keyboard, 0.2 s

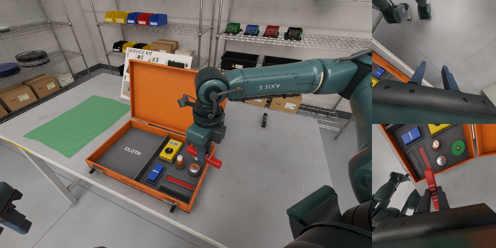R 49 369 309, 0 100 0, 57 0 82, 17. L -342 366 119, 0 100 1, -98 0 -19, 40. Base. Head -26 40. Camera 561, 0 64 77, 100 0 0

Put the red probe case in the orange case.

R> x3 B -7 -20 5.2
